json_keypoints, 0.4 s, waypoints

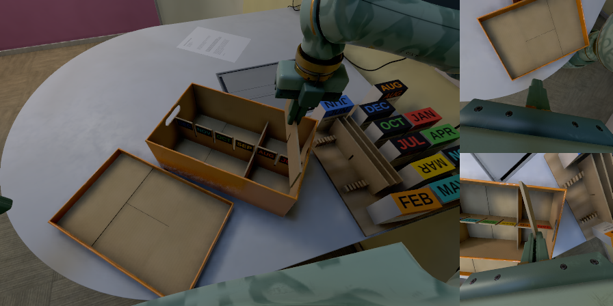R 430 -209 212, 1 0 -100, -28 -96 0, 3. L 339 325 224, -8 -24 -97, -95 -27 14, 0. Base. Head -11 57. Camera 162 -13 544, 53 -11 -84, -20 -98 0
{"right": {"points": [428.2, -208.2, 332.3, 432.9, -197.6, 212.3, 426.3, -219.5, 212.3]}, "left": {"points": [348.0, 354.6, 340.1, 329.3, 322.7, 225.5, 348.3, 328.1, 222.6]}, "base": [0.0, 0.0, 0.000], "head": [-0.199, 1.001]}

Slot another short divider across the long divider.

{"right": {"points": [428.2, -198.6, 331.9, 432.9, -188.7, 211.9, 427.1, -207.9, 211.8]}, "left": {"points": [348.0, 354.0, 340.2, 329.2, 322.2, 225.5, 348.3, 327.5, 222.7]}, "base": [0.3, 0.5, 0.000]}
